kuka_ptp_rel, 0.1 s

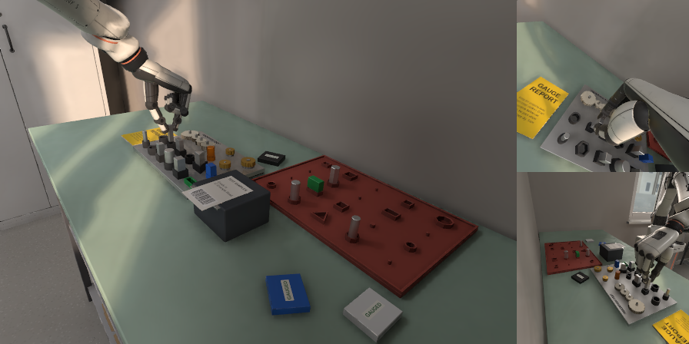R joints -48 38 76 -53 53 57, 627 496 87, 0 1 -100, 100 -2 0, 0, tips 22 51 176, 23 78 178, 9 64 89, -14 61 79, -31 59 72. Torso joints 479. Base. Camera 278 -319 394, 57 68 -46, 78 -63 3

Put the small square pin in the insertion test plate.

PTP_REL {A1 -0.07, A2 0.28, A3 0.04, A4 -0.58, A5 -0.01, A6 0.61}
